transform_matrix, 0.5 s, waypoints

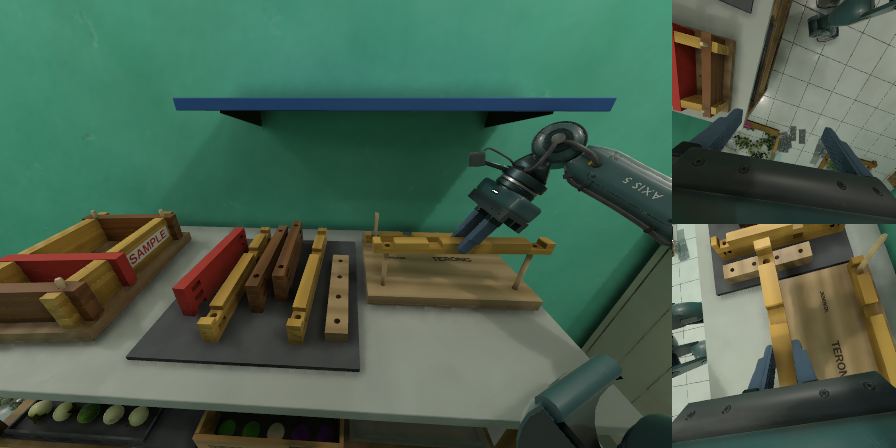R 377 -410 992, 21 46 -86, 90 -43 -1, 23. L 400 422 1156, 0 -1 -100, -94 34 0, 110. Base. Camera 113 -36 1239, 81 -34 -47, -39 -92 0
right matrix: 0.375 0.902 0.214 0.377 0.777 -0.432 0.458 -0.410 0.505 -0.006 -0.863 0.992; gripper: 0.023
left matrix: -0.338 -0.941 0.001 0.400 -0.941 0.337 -0.008 0.422 0.007 -0.003 -1.000 1.156; gripper: 0.110
base: 0.000 0.000 0.000

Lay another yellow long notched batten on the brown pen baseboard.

right matrix: 0.372 0.902 0.219 0.376 0.769 -0.431 0.471 -0.412 0.519 -0.007 -0.854 0.982; gripper: 0.000
left matrix: -0.338 -0.941 0.001 0.401 -0.941 0.338 -0.008 0.422 0.007 -0.003 -1.000 1.156
